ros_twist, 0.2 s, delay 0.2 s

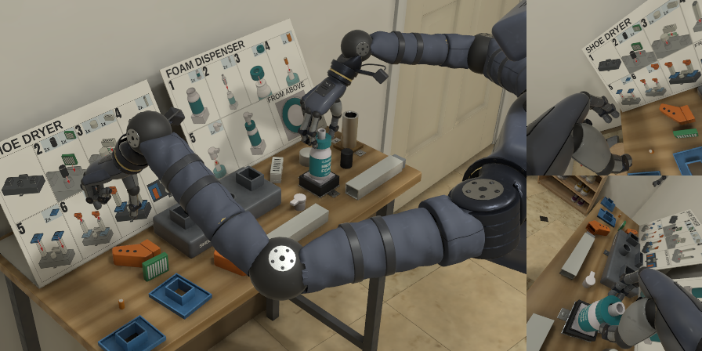R 548 -156 138, 0 0 -100, 37 93 0, 39, tips 15 20 124, 23 74 125, 6 75 125, -10 40 60, -21 40 54. L 685 392 242, -1 0 -100, -100 -5 1, 58, tips 15 -10 125, 24 -83 126, 6 -83 125, -10 -40 66, -21 -39 59. Camera -151 1249 1128, 43 -70 -57, -85 -52 0

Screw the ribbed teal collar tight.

right_twist: {linear: {x: 0.000, y: 0.000, z: 0.000}, angular: {x: 0.00, y: 0.00, z: 0.00}}
right_gripper: {position: 0.024}
right_thumb: {thumb_x: -0.005, thumb_y: 0.002, thumb_z: -0.003}
right_index: {index_x: 0.000, index_y: 0.000, index_z: 0.000}
right_middle: {middle_x: 0.000, middle_y: 0.000, middle_z: 0.000}
right_ring: {ring_x: 0.000, ring_y: 0.003, ring_z: -0.006}
right_little: {little_x: 0.000, little_y: 0.000, little_z: 0.000}
left_twist: {linear: {x: 0.002, y: 0.016, z: -0.179}, angular: {x: 0.00, y: -0.01, z: 0.16}}
left_gripper: {position: 0.059}
left_thumb: {thumb_x: 0.000, thumb_y: 0.000, thumb_z: 0.000}
left_index: {index_x: 0.000, index_y: 0.000, index_z: 0.000}
left_middle: {middle_x: 0.000, middle_y: 0.000, middle_z: 0.000}
left_ring: {ring_x: 0.000, ring_y: 0.000, ring_z: 0.000}
left_little: {little_x: 0.000, little_y: 0.000, little_z: 0.000}
